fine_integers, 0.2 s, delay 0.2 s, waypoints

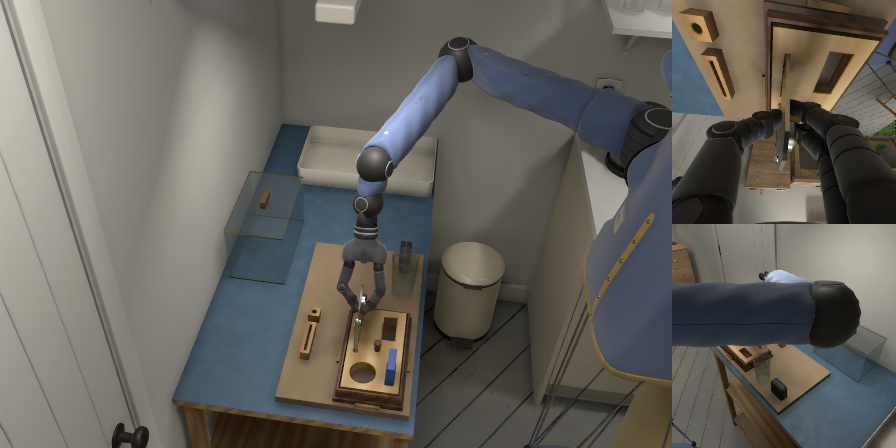R 694 -41 157, -4 50 -87, -100 -7 1, 0, tips 0 -12 176, 15 10 178, -15 8 178. Base. Camera 577 1145 1463, 12 -75 -66, -99 -17 2
69418,-4112,15682,-20025,18720,5398,0,0,-1159,17605,1517,971,17757,-1517,836,17768,0,0,0

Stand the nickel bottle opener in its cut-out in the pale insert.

69371,-4083,15455,-20020,18719,5391,0,0,741,16693,1517,-443,17153,-1517,-849,16973,-25,22,0
